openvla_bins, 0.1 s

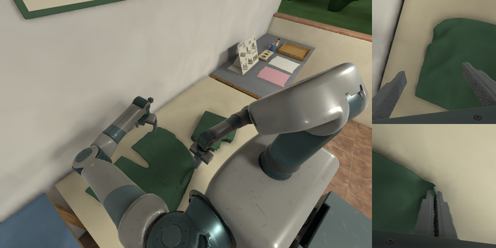R 65 252 1009, -13 68 72, 75 55 -38, 3. L -247 24 1041, -11 45 89, 96 27 -2, 105. Base. Camera 955, 5 -66 -75

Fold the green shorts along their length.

128 128 128 128 128 128 0 138 119 138 131 125 127 216 128 128 128
